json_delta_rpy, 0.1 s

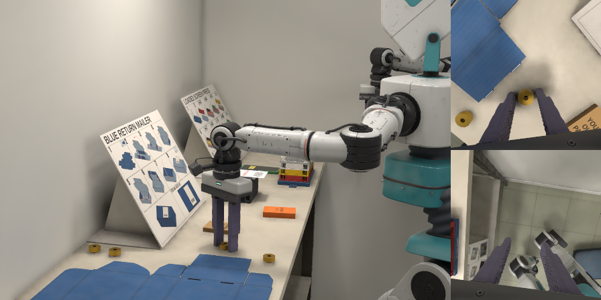R 350 -171 148, 0 0 -100, -82 -58 0, 54. L 184 652 14, 0 0 -100, 100 0 0, 39. Base. Camera -861 1591 561, 73 -65 -22, -66 -75 1

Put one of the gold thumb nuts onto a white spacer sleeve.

{"left": {"grip": 0.14}}
